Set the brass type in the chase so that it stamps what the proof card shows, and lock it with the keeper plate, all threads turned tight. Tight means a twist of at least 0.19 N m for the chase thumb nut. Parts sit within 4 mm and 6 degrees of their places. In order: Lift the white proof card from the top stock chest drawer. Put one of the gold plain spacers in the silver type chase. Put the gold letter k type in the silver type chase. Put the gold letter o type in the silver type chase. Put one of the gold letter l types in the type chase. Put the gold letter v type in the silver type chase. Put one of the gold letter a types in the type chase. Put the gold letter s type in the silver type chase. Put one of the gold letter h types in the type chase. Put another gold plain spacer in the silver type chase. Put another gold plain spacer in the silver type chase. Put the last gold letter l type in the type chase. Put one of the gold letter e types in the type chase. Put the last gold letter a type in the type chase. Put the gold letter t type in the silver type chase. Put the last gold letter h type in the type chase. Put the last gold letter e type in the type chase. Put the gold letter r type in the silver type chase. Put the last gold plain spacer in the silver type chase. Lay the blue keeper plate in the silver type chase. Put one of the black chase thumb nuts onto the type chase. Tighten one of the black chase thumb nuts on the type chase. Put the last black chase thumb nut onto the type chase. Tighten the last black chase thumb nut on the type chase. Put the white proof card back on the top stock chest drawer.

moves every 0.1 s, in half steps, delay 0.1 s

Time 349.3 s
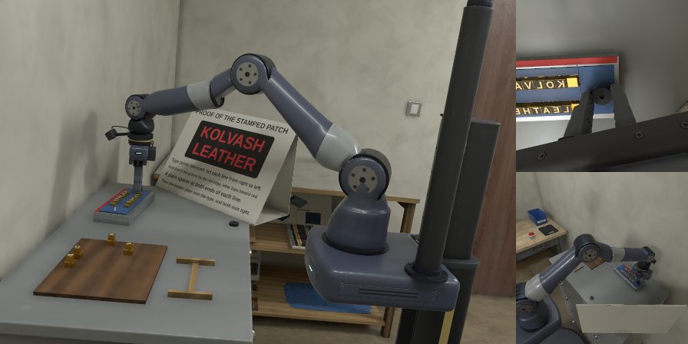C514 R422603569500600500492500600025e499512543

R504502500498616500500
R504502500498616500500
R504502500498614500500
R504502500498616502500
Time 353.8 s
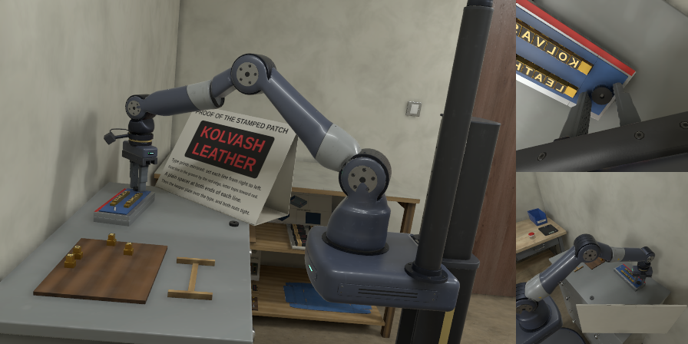C514 R422603569500600500421500562032e499512543

R504500498502382502500
R504500500502384502500
R504500500500386500500
R502502500500388500500
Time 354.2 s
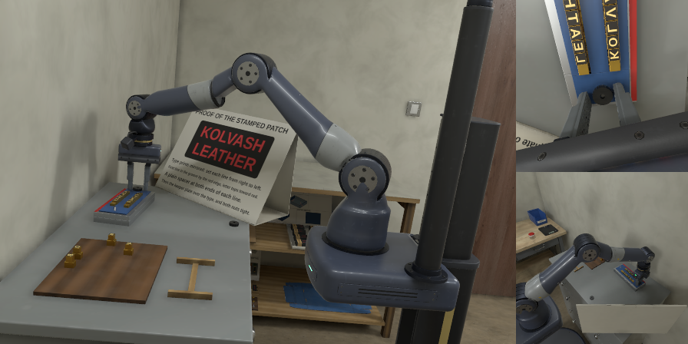C514 R422603569500600500402500478032e500511543

R502502500500404500500
R504500500500426500500
R504500500500458500500
R504500500500488502483
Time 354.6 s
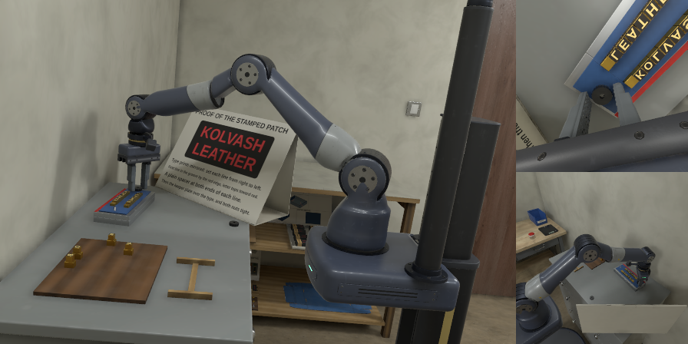C514 R422603569500600500441500419032e499512543

hold
R504500500500500500500
hold
R504500500500506500500
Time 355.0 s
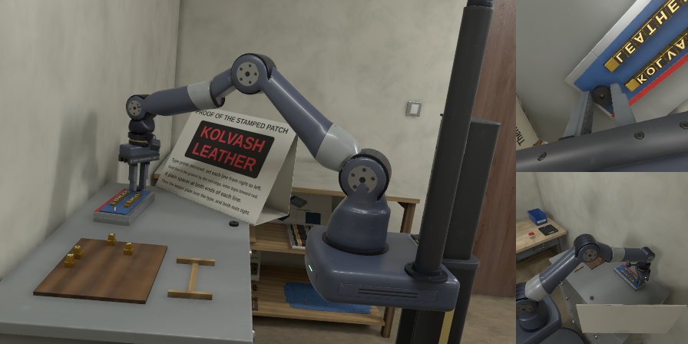C514 R422603569500600500446500416025e499511543

R504502500500530500500
R504502500500558500500
R504502500500586500500
R504502500500604500500
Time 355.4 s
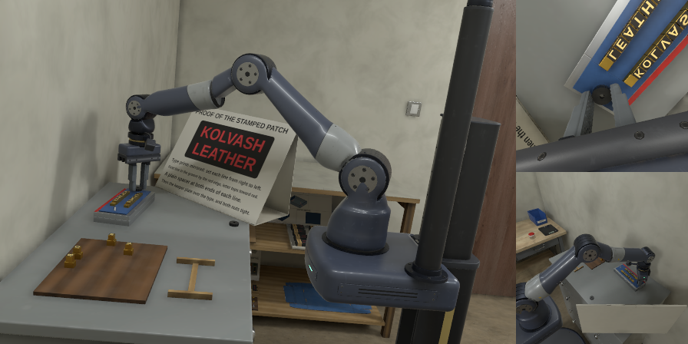C514 R422603569500600500428500430025e499511543

R504502500500614500500
R504502500500616500500
R504502500498616500500
R504502500498618500500
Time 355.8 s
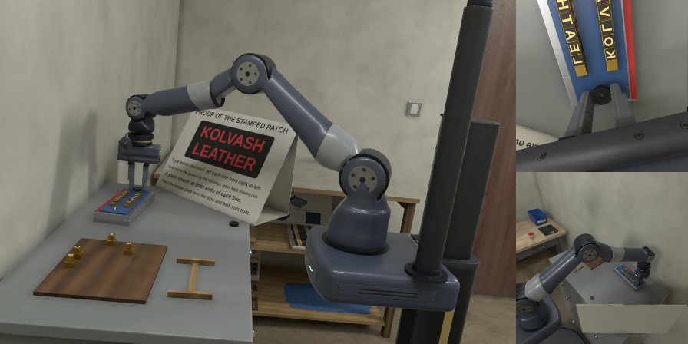C514 R422603569500600501400500505025e499511543

R504502500498616500500
R504502500500614500500
R504502500498616500500
R504502500498618500500
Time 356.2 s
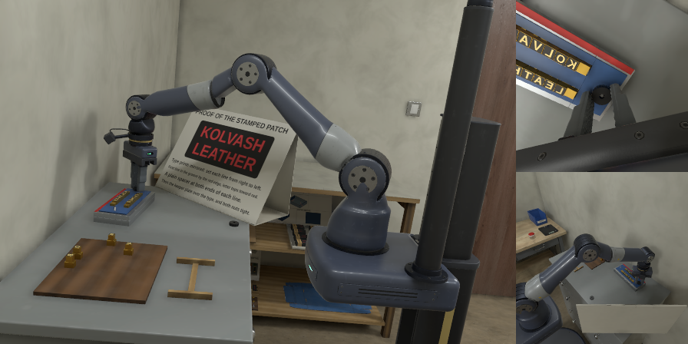C514 R422603569500600501440500580025e499511543

R504502500498616500500
R504502500498616500500
R504502500498616500500
R504502500498618500500
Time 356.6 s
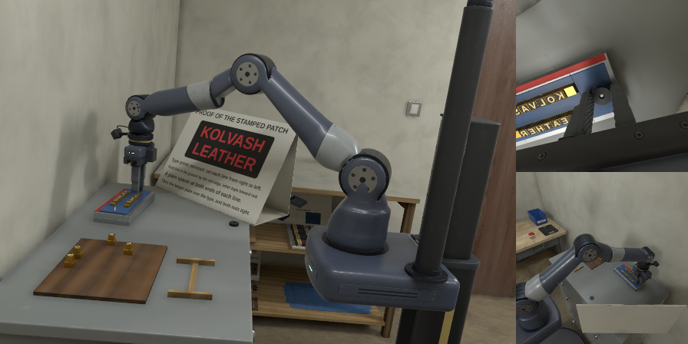C514 R422603569500600501524499597025e499511543

R504502500498614500500
R504502500498614502500
R504502500498616502500
R504502500498616500500
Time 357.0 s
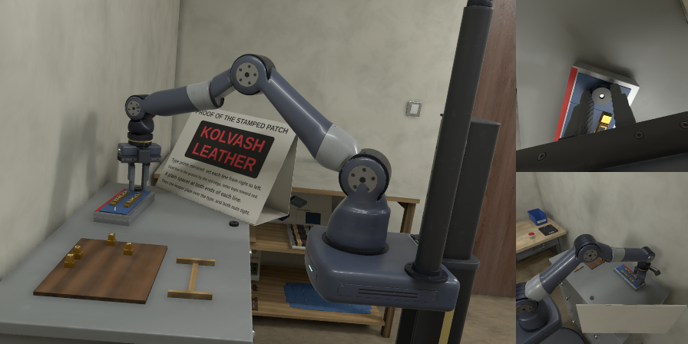C514 R422603569501600500590499543025e499512543

R504502500498618500500
R504502500500616502500
R504502500500614500500
R504502500500616500500
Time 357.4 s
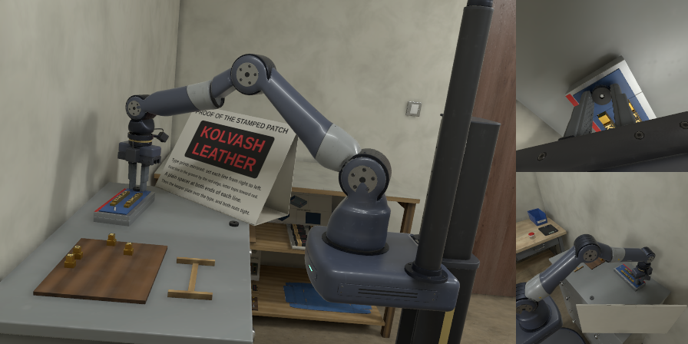C514 R422603569500600500591500458025e499512543

R504502500500614500500
R504502500500614500500
R504502500500596500500
R504502500500574500500
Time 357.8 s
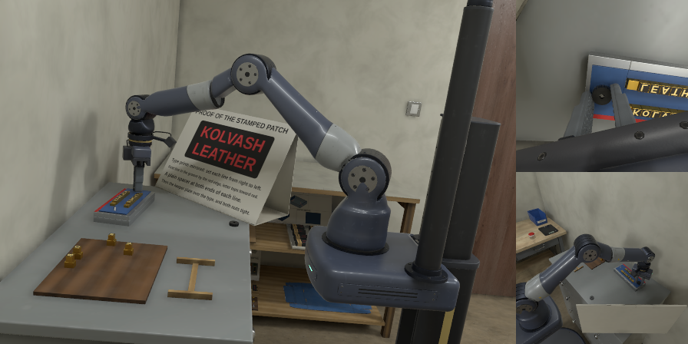C514 R422603569500600500527500404025e499512543

R504502500500542500500
hold
hold
R504502500500500500510
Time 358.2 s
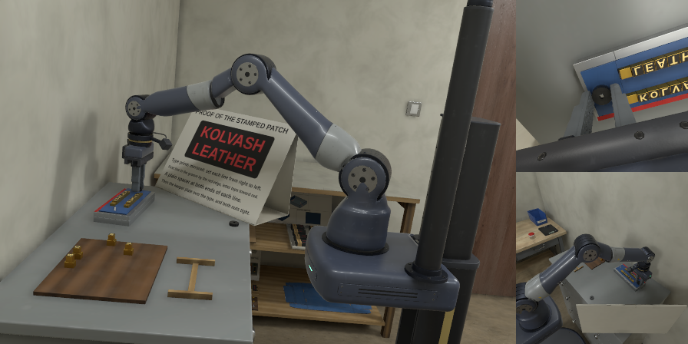C514 R422603569500600500491500400025e499512543

R504502500500500500507
hold
hold
R504500500500496502500
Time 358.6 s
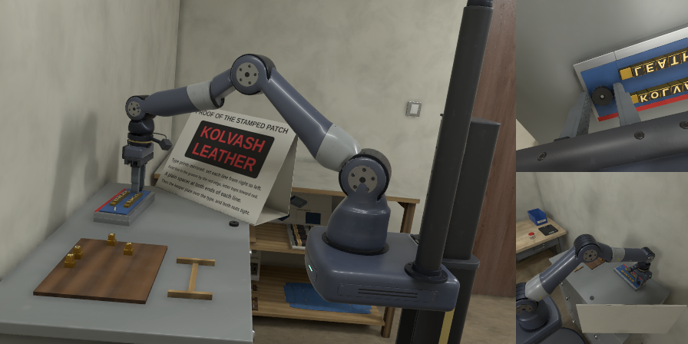C514 R422603569500600500491500400032e499512543

R504500500500472502500
R504500498500442500500
R504500498500414500500
R504500500500394500500
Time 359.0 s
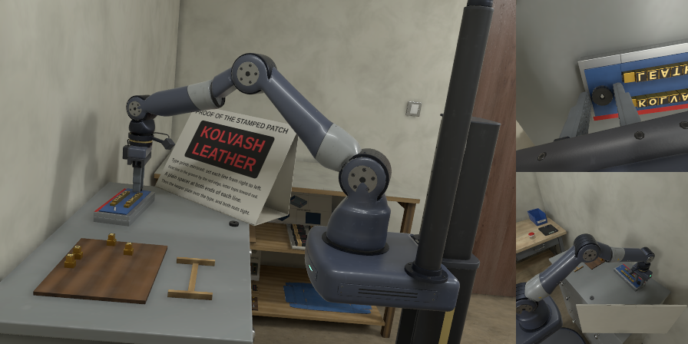C514 R422603569500600500513500401032e499511543

R504500500500386500500
R504502500502382500500
R504502500502384500500
R504500500500384500500
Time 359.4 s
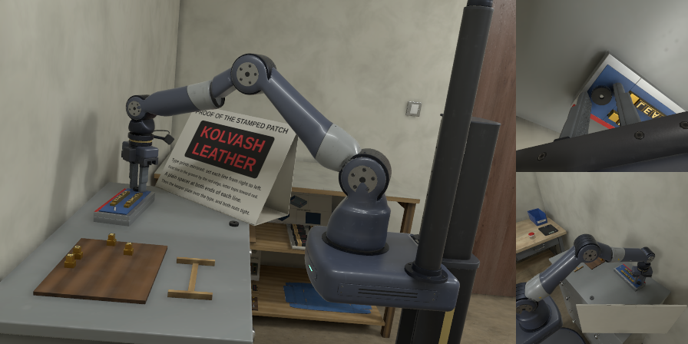C514 R422603569500600500582500443032e499511543

R504500500500384500500
R504502500500384500500
R504500500500382500500
R504500500500384500500
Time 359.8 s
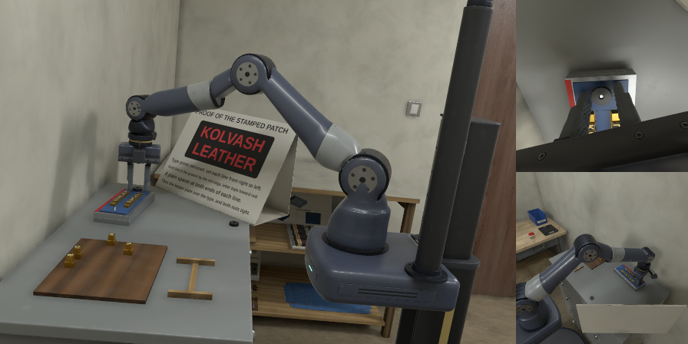C514 R422603569500600500596500528032e499512543

R504500500502384500500
R504502498502384500500
R504502498500386500500
R504500500500386500500
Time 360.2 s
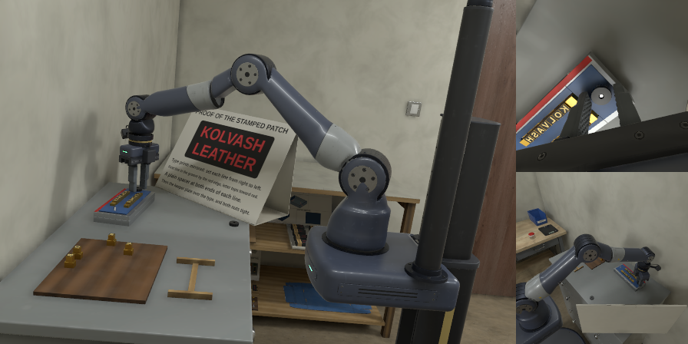C514 R422603569501600500539499592032e499512543

R504500500500384500500
R504500500500382500500
R502502500500384500500
R502502500502384502500
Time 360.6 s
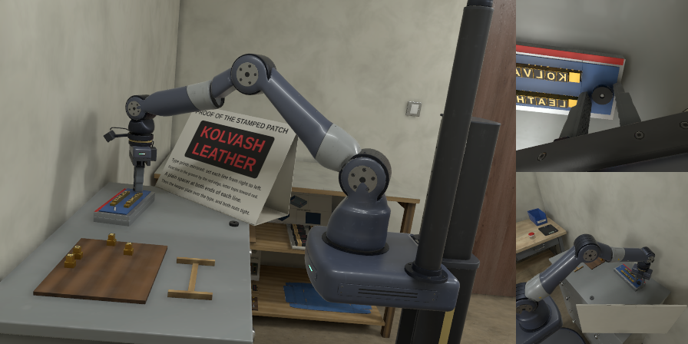C514 R422603569501600500455500589032e499512543

R504500500502382502500
R504498500500384500500
R504500500500384500500
R504502500502384500500
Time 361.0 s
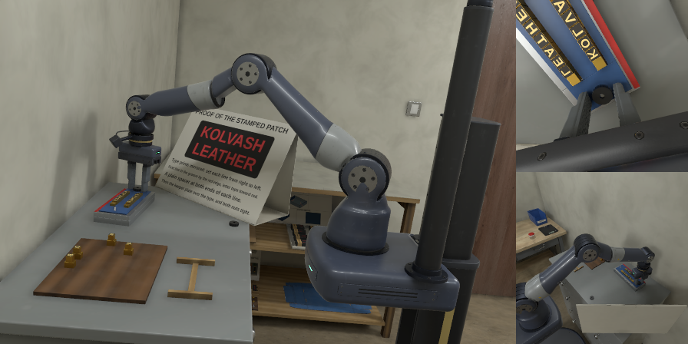C514 R422603569500600500402500522032e499512543

R504502500502384500500
R504502498500388500500
R504500498500404500500
R504500500500426502500
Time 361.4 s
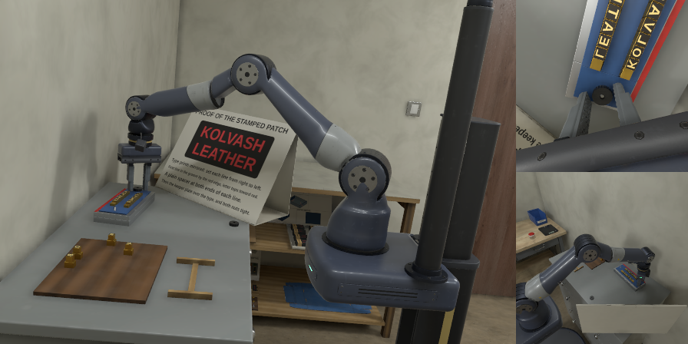C514 R422603569500600500421500439032e499512543

R504500500500458502500
R504500500500486500483
hold
hold
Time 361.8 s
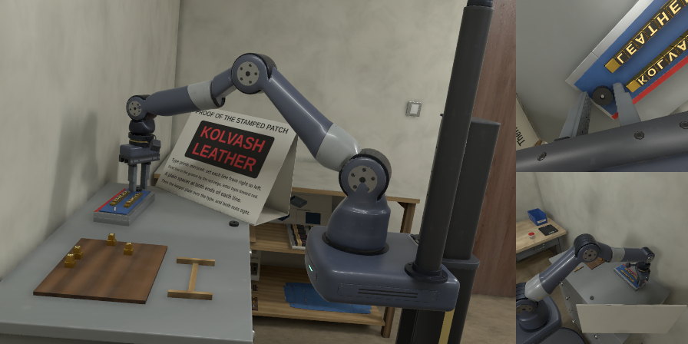C514 R422603569500600500447500415032e500511543

R504502500
R504502500500506500500
R504502500500530500500
R504502500500558500500
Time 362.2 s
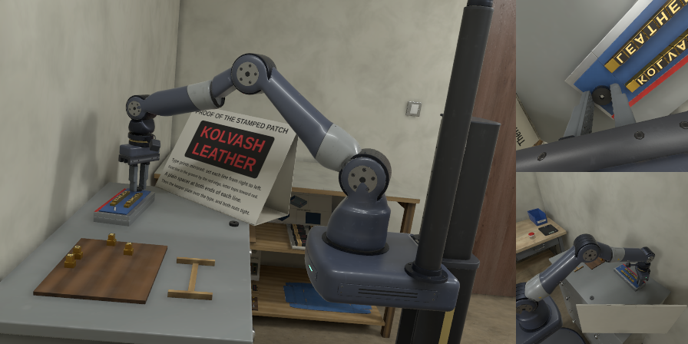C514 R422603569500600500445500416025e499511543

R504502500500586500500
R504502500500606500500
R504502500500614500500
R504502500498616500500
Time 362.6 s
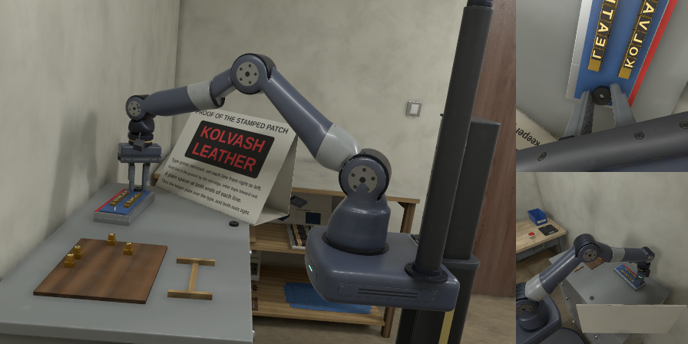C514 R422603569500600500407500462025e499511543

R504502500498616500500
R504502500500616500500
R504502500500616500500
R506502500500616500500
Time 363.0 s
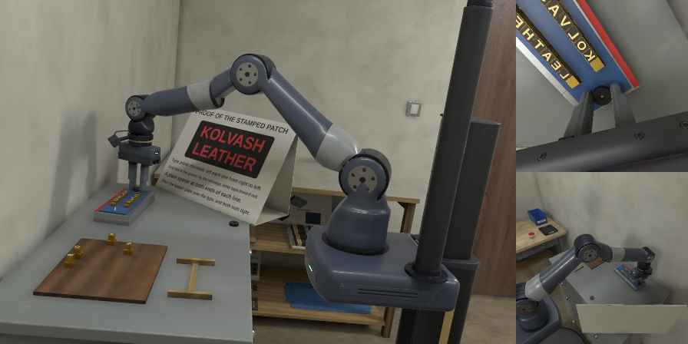C514 R422603569500600500412500548025e499512543

R506502500498618500500
R506502500498616500500
R506502500498616500500
R506502500498616500500
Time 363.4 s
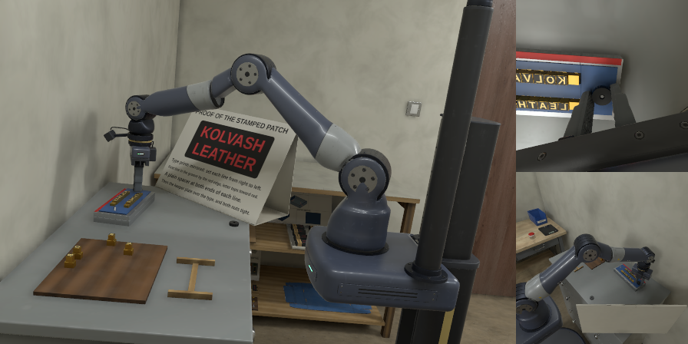C514 R422603569500600500481500598025e499512543

R506502500498614500500
R506502500498616500500
R506502498498618500500
R506502498498616500500
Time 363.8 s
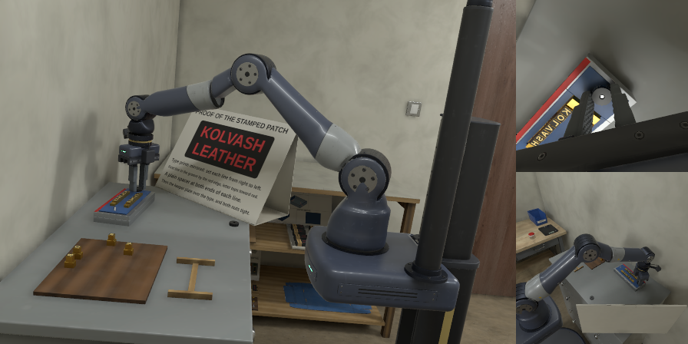C514 R422603569500600501564500577025e499511543

R506502498498614500500
R506502498498616500500
R504502498498616502500
R504502498498614502500
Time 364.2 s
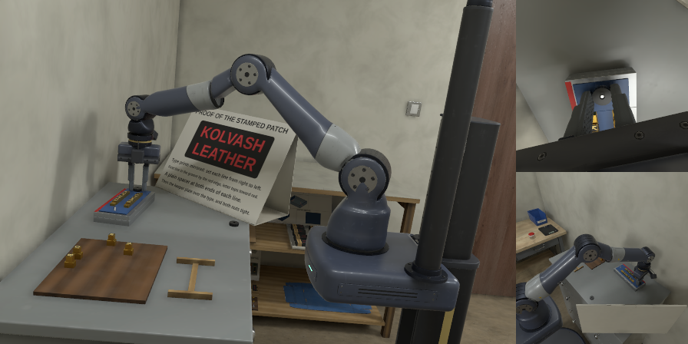C514 R422603569501600500600499500025e499512543

R504502498498614502500
R504502498498616500500
R504502498498616500500
R504502500500614500500
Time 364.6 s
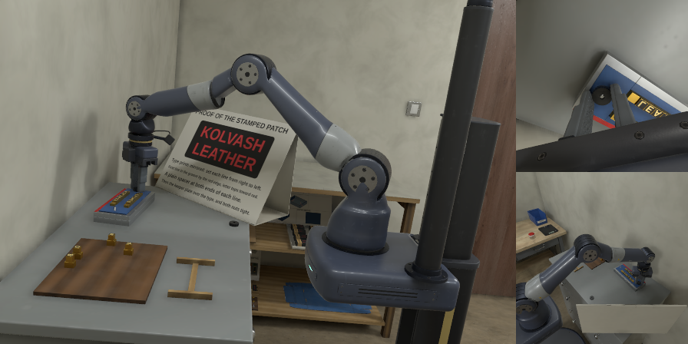C514 R422603569500600500564500423025e499512543

R504502500500596500500
R504502500500574500500
R504502500500540500500
hold
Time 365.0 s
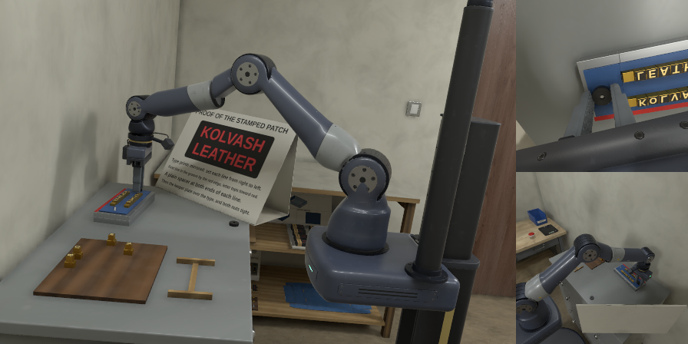C514 R422603569500600500498500400025e499511543

hold
hold
R504502500500500500510
R504502500500500500507
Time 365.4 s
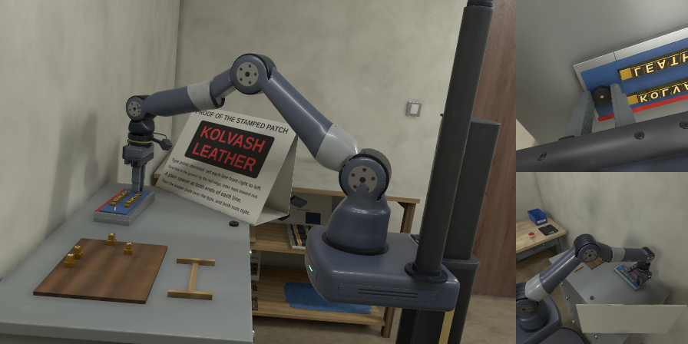C514 R422603569500600500491500400025e499511543

hold
hold
R502500498500484500500
R502500498500456500500
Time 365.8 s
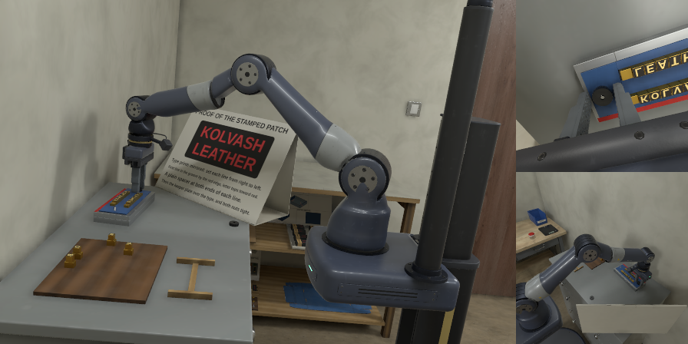C514 R422603569500600500493500400032e499512543

R504502500500426500500
R504500500500404502500
R504500500500388502500
R504500500500384500500
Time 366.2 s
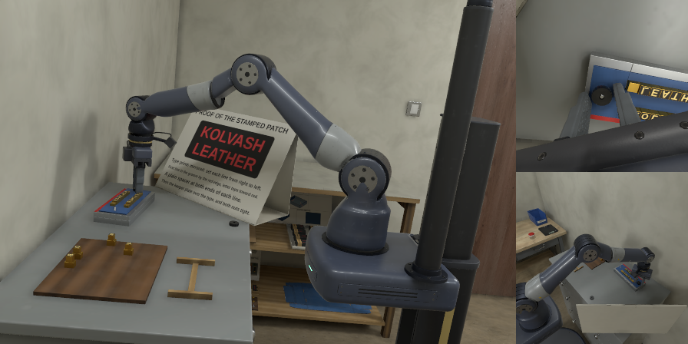C514 R422603569500600500550500414032e499512543

R504502500500384500500
R504502500500386500500
R504500500502382500500
R504500500502382500500
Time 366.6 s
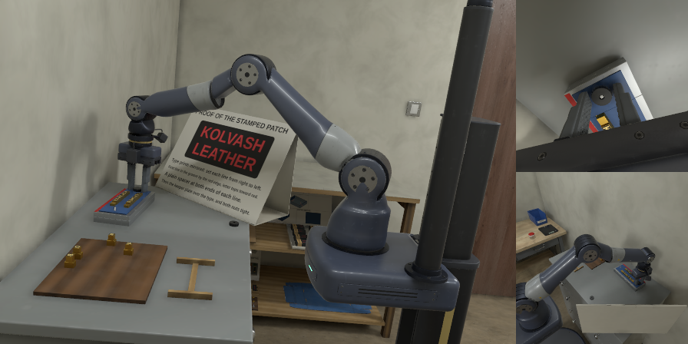C514 R422603569500600500599500484032e499512544

R504500500500384500500
R504500500500384500500
R504502500500384500500
R504502498500384500500
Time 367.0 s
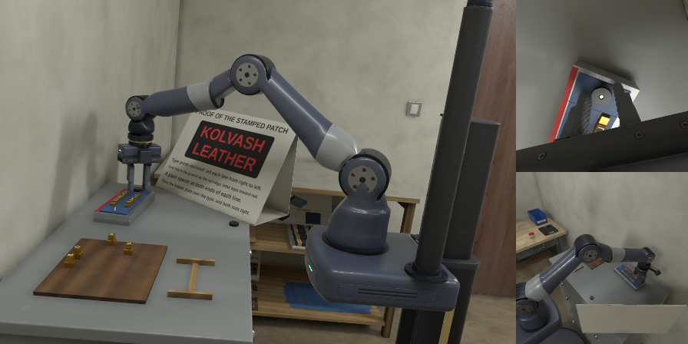C514 R422603569500600500575500566032e499512543

R504500500500384500500
R504500500502386502500
R504500500502386502500
R504500498500384500500
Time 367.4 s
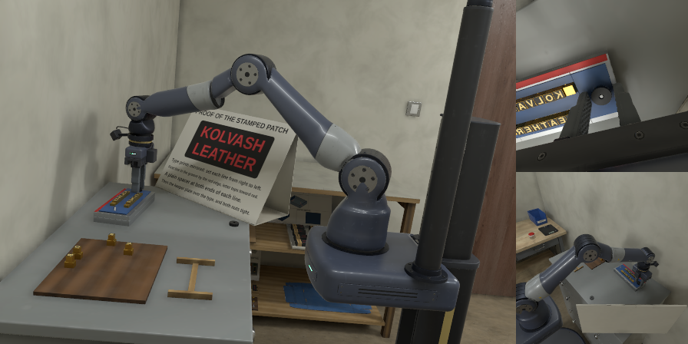C514 R422603569500600500497500600032e499512543

R504502500500382500500
R504502500502384500500
R504500500502386500500
R502500498500382500500
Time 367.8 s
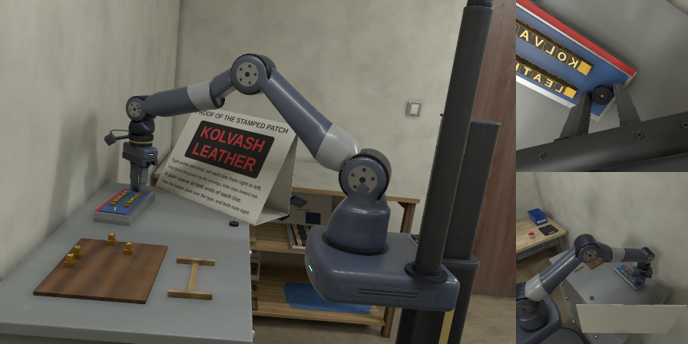C514 R422603569500600500421500562032e499512543

R504502500500384500500
R504502500502384500500
R504500500502382502500
R504500500500384502500
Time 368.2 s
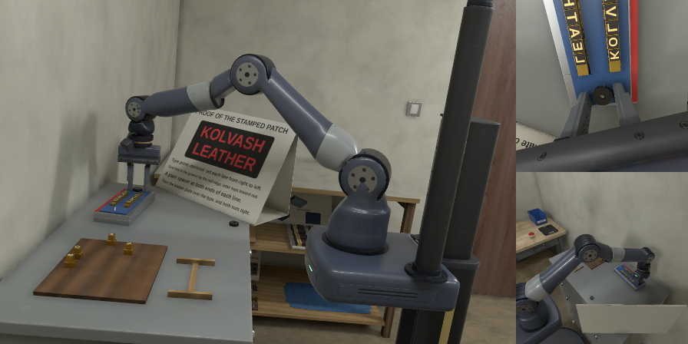C514 R422604569500600501402500478032e499512543

R504500500500396500500
R502500500500414500500
R502500498500442500500
R504502500500476500500
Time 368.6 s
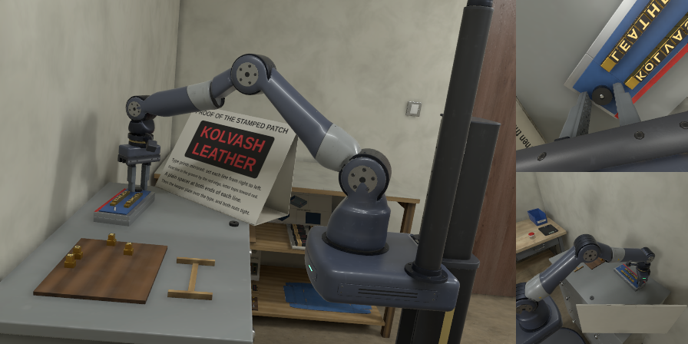C514 R422603569500600500441500419032e499512543

R504502500500494500483
hold
hold
hold
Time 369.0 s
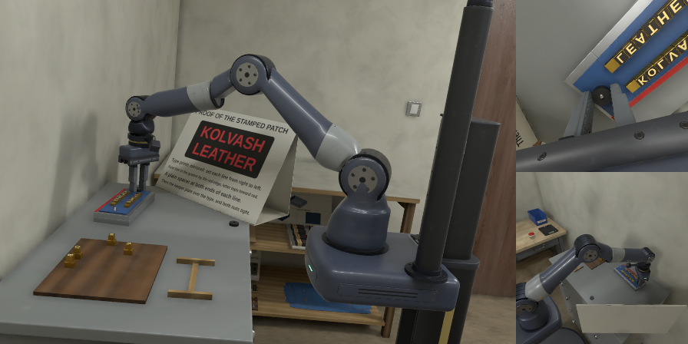C514 R422603569500600500446500416025e499512543

R504500500500516500500
R504500500500544500500
R504500500500574500500
R504500500500598500500
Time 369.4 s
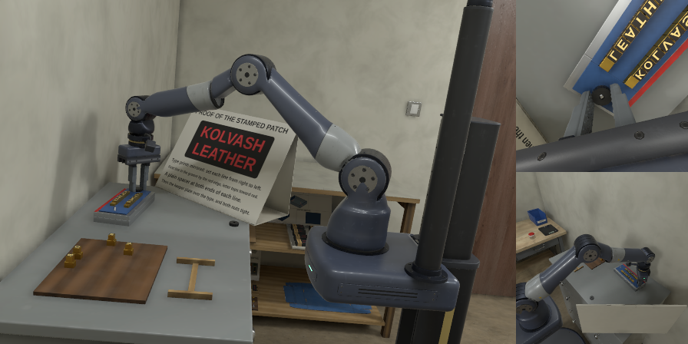C514 R422603569500600500429500430024e499512543

R504500500500612500500
R504500500500614500500
R504500500500614500500
R504500500500616500500
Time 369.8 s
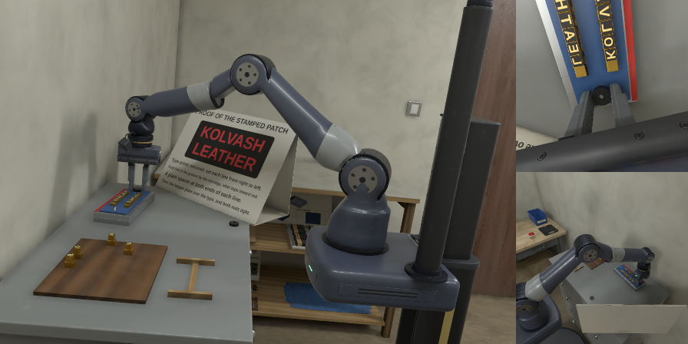C514 R422604569500600500400500505024e499512543

R504500500498616500500
R504500500498616500500
R504500500500616500500
R504500500500618500500
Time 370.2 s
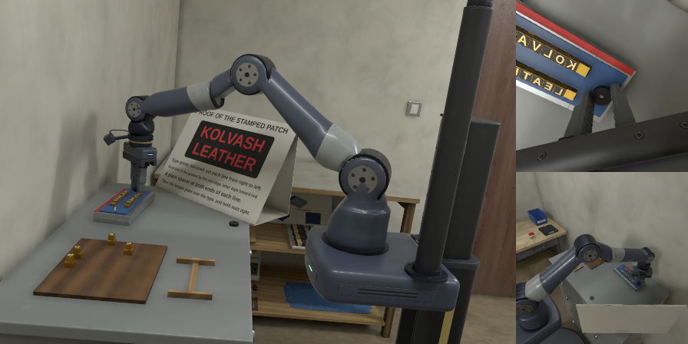C514 R422604569500600500440500580024e499512543

R504500500498618500500
R504500500498616500500
R504500500498614500500
R504500500500614500500
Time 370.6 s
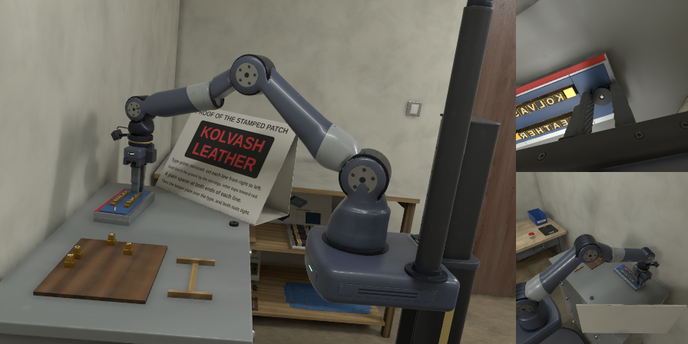C514 R422604569501600500524500597024e499512543

R504500500500616500500
R504500500498618500500
R504500500498616502500
R504500500500616502500
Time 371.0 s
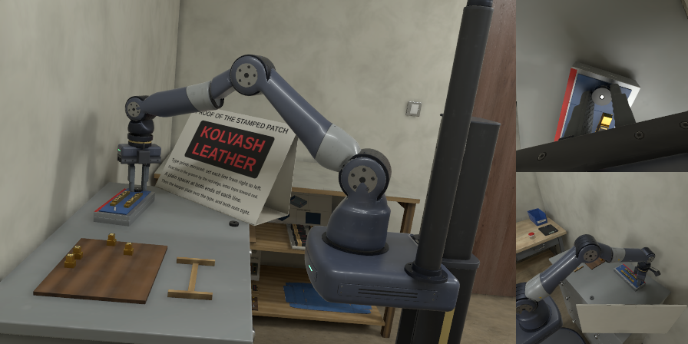C514 R422604569501600500591500542024e499512543

R504500500500614500500
R504500500500616500500
R504500500500616500500
R504502500500618500500
